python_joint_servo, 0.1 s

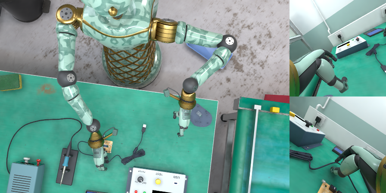R joints 90 -2 51 45 35 23 -67, 621 15 767, 41 28 -87, 91 0 42, 8, tips 13 25 103, 13 56 105, 5 37 62. L joints 148 91 38 131 53 57 -105, 418 280 857, 33 -22 -92, -91 -33 -24, 38, tips 13 -5 96, 13 -74 97, 5 -37 62. Torso joints 536. Camera 443 167 2066, -10 -2 -99, -14 99 -1
right.servo_j([1.579, -0.041, 0.889, 0.787, 0.612, 0.404, -1.169])
right.gripper.move(0.008)
right.move_thumb(0.013, 0.025, 0.103)
right.move_index(0.013, 0.056, 0.105)
right.move_middle(0.005, 0.037, 0.062)
left.servo_j([2.586, 1.595, 0.666, 2.287, 0.924, 0.993, -1.837])
left.gripper.move(0.038)
left.move_thumb(0.013, -0.005, 0.096)
left.move_index(0.013, -0.074, 0.097)
left.move_middle(0.005, -0.037, 0.062)
torso.move(0.536)

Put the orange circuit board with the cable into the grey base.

right.servo_j([1.586, -0.039, 0.887, 0.794, 0.620, 0.405, -1.172])
right.gripper.move(0.015)
right.move_thumb(0.012, 0.018, 0.104)
right.move_index(0.013, 0.056, 0.106)
right.move_middle(0.005, 0.037, 0.063)
left.servo_j([2.586, 1.594, 0.666, 2.286, 0.925, 0.993, -1.837])
